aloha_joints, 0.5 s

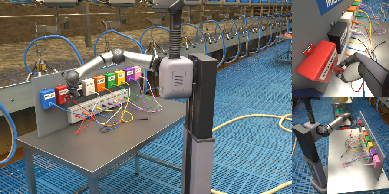R joints 107 12 43 55 95 82 17, 649 -204 1007, 66 -28 -69, -68 -62 -40, 0, tips 8 34 103, 12 55 107, 6 38 53, -8 36 47. Torso joints 820. Base. Camera 462 1507 1530, -16 -94 -30, -99 17 0
[1.862, 0.211, 0.758, 0.966, 1.654, 1.426, 0.291, 0.00, 0.008, 0.034, 0.103, 0.012, 0.055, 0.107, 0.006, 0.038, 0.053, -0.008, 0.036, 0.047, 0.820, 0.000, 0.000, 0.000]

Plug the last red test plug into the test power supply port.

[1.865, 0.214, 0.756, 0.979, 1.643, 1.416, 0.303, 0.00, 0.016, 0.058, 0.091, 0.019, 0.022, 0.091, 0.005, 0.038, 0.053, -0.008, 0.036, 0.047, 0.820, 0.000, 0.000, 0.000]
